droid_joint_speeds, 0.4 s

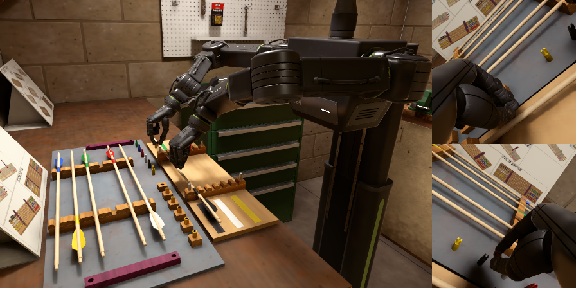R joints 93 70 -111 122 40 -46 79, 515 -250 95, 13 17 -98, 99 -3 13, 0, tips 12 30 104, 13 48 105, 5 37 58, -8 35 51, -18 34 46. L joints 94 -3 -111 93 55 -76 107, 481 -117 66, -1 0 -100, -100 0 1, 0, tips 13 -37 104, 21 -43 105, 5 -43 105, -8 -35 51, -18 -34 46. Torso joints 779. Base. Camera 735 658 445, -40 -84 -36, -91 42 1

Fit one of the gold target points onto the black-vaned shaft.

[0.06, 0.24, -0.08, 0.08, -0.24, -0.36, -0.42, 0.99, 0.004, -0.001, 0.001, 0.000, 0.000, 0.000, 0.000, 0.000, 0.000, 0.000, 0.000, 0.000, 0.000, 0.000, 0.000, -0.09, 0.02, 0.05, 0.00, -0.09, -0.05, -0.03, 0.99, 0.000, 0.000, 0.000, 0.000, 0.000, 0.000, 0.000, 0.000, 0.000, 0.000, 0.000, 0.000, 0.000, 0.000, 0.000, 0.004, 0.000, 0.000, 0.000]
